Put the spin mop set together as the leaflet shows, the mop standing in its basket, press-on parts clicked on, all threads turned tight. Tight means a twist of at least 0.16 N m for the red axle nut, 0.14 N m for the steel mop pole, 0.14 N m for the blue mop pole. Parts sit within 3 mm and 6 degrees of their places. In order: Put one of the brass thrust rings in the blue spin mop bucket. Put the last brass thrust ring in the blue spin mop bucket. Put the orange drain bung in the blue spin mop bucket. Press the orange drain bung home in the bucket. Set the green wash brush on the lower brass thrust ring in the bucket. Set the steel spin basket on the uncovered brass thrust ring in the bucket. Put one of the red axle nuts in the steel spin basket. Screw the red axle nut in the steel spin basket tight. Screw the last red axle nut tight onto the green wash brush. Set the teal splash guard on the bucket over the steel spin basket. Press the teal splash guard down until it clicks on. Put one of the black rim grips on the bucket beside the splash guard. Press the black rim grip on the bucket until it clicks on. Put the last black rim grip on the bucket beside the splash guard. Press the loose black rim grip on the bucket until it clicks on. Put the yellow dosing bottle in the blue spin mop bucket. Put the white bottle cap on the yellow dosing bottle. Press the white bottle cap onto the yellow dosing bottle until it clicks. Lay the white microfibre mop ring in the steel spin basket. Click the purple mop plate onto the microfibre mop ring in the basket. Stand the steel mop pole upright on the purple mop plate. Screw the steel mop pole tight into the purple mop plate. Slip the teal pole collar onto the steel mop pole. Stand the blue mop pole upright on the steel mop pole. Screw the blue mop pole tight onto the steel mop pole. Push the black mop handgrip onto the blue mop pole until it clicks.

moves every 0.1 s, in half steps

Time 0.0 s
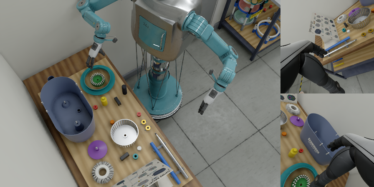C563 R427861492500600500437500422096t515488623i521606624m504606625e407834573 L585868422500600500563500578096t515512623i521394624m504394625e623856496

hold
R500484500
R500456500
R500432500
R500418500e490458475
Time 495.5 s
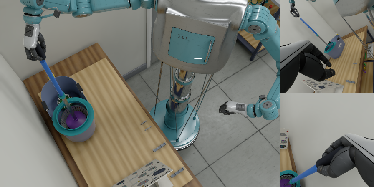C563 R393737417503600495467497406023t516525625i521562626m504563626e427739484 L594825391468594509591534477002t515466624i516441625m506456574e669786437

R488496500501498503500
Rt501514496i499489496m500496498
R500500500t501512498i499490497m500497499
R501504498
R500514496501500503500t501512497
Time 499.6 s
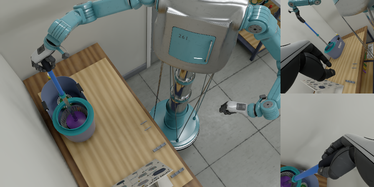C563 R392762416498600497403497476022t513523624i521558624m504563625e429752485 L595825391468594509591534477002t515466624i516441625m506456574e669786437

R497524498503504499500
hold
hold
hold
Re495488518
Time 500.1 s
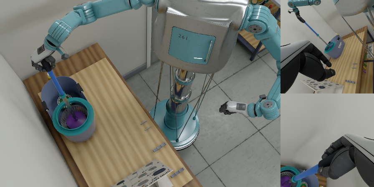C563 R392762416497600497402497478022t514523624i521558624m504563625e429752484 L595825391468594509591534477002t515466624i516441625m506456574e669786437

Re491470530
Re491464530
Re493468526
Re494470520
R497526498e496474521
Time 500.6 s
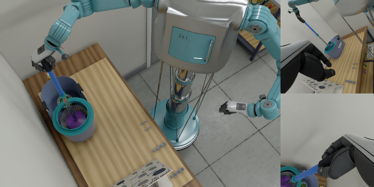C563 R392762416497600497402497478022t514523624i521558624m504563625e427743489 L595825391468594509591534477002t515466624i516441625m506456574e669786437

Re496472517
Re496472517
Re498478515
Re499480513 Le502500501
Re500480514
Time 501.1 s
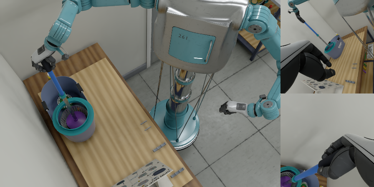C563 R392762415497600497403497478022t514523624i521558624m504563625e426735492 L595825391467594509591534477002t515466624i516441625m506456574e669786437

Re500480514
Re500478512 Le500500500
Re501474513
Re502478511
Re502482508
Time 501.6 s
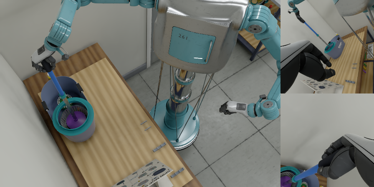C563 R392762415497600497403497478022t514523624i521558624m504563625e427729494 L595825391468594509591534477002t515466624i516441625m506456574e669786437

Re502484508
Re502482508
Re503480507
Re504476505
Re504478505
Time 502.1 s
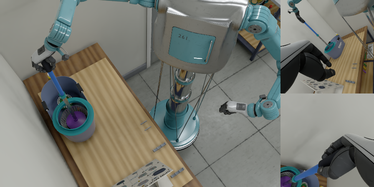C563 R392762415497600497403497478022t514523624i521558624m504563625e427723494 L595825391467594509591534477002t515466624i516441625m506456574e669786437

Re504478505
Re504480505
hold
hold
hold
